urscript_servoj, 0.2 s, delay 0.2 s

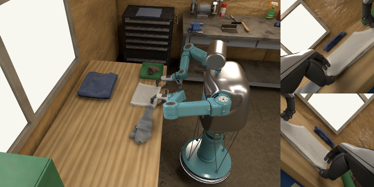R joints 94 62 -113 142 0 -79 101, 485 -221 853, 41 -1 -91, 91 -2 41, 31, tips 15 24 124, 21 70 125, 4 70 125. L joints 98 15 -112 122 13 -95 113, 504 4 855, 44 -5 -90, -89 8 -44, 31, tips 15 -24 124, 21 -70 125, 4 -70 125. Torso joints 211. Base. Camera 447 1241 1979, 11 -76 -64, -99 -15 1
servoj([1.6475, 1.0759, -1.9808, 2.4774, 0.0032, -1.3871, 1.7714]) # right
rq_move(172) # right
set_thumb([0.015, 0.024, 0.124]) # right
set_index([0.021, 0.070, 0.125]) # right
set_middle([0.004, 0.070, 0.125]) # right
servoj([1.7109, 0.2595, -1.9629, 2.1308, 0.2303, -1.6585, 1.9655]) # left
rq_move(172) # left
set_thumb([0.015, -0.024, 0.124]) # left
set_index([0.021, -0.070, 0.125]) # left
set_middle([0.004, -0.070, 0.125]) # left
set_torso([0.211])
set_base([0.000, 0.000, 0.0000])

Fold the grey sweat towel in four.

servoj([1.7708, 1.1028, -1.9032, 2.5082, 0.3496, -1.3432, 1.6445]) # right
rq_move(162) # right
set_thumb([0.015, 0.022, 0.124]) # right
set_index([0.021, 0.072, 0.125]) # right
set_middle([0.004, 0.072, 0.125]) # right
servoj([1.7540, 0.2983, -1.8718, 2.1986, 0.4074, -1.6615, 1.9058]) # left
rq_move(163) # left
set_thumb([0.015, -0.022, 0.124]) # left
set_index([0.021, -0.072, 0.125]) # left
set_middle([0.004, -0.072, 0.125]) # left
